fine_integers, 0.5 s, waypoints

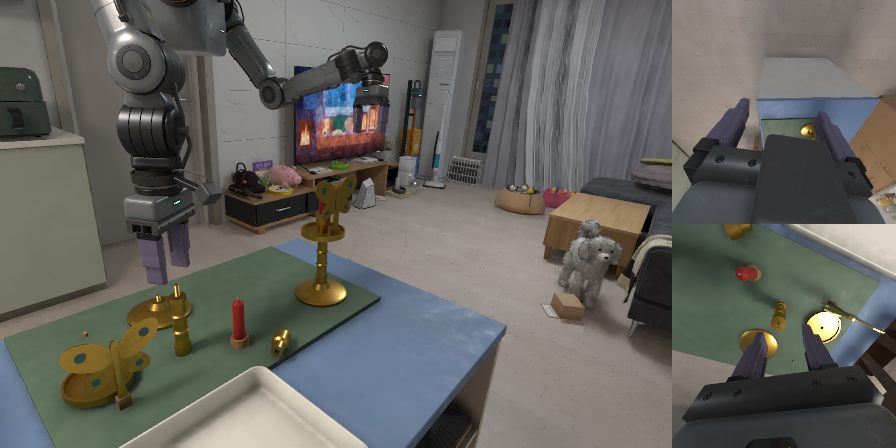R 155 -665 178, 0 1 -100, -23 -97 -1, 50. L 536 -19 332, -2 -17 -98, 61 -78 12, 94. Base. Camera 379 -1208 456, 6 94 -34, 100 -4 5
15513,-66464,17819,-31114,3696,-1,4965,53595,-1872,33176,28251,9601,-1177,9400,0,0,0

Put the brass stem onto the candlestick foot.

15350,-66627,17011,-31156,3870,-51,4965,53610,-1889,33180,28248,9600,-1177,9400,6,1,2
